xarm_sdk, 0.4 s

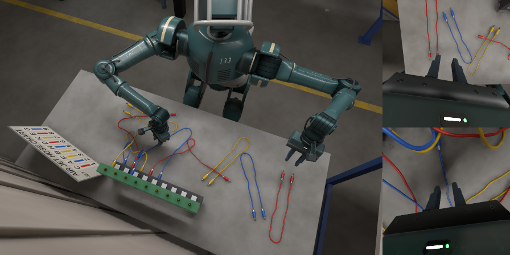R 433 -147 845, 20 -14 -97, -52 -85 1, 28. L 373 429 1040, 34 -5 -94, -18 -98 -1, 28. Base. Camera 742 191 1935, -36 -18 -91, -37 93 -3
right.set_servo_cartesian([433.1, -147.3, 845.4, 179.3, -14.1, -31.2])
right.set_gripper_position(220)
left.set_servo_cartesian([373.4, 428.7, 1039.6, -179.3, -20.2, -10.8])
left.set_gripper_position(216)
base.move(0.0, 0.0, 0.0)

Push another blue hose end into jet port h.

right.set_servo_cartesian([435.2, -147.8, 843.9, 179.4, -13.9, -31.2])
left.set_servo_cartesian([373.4, 428.6, 1039.5, -179.3, -20.2, -10.8])
base.move(0.1, 0.0, 0.0)
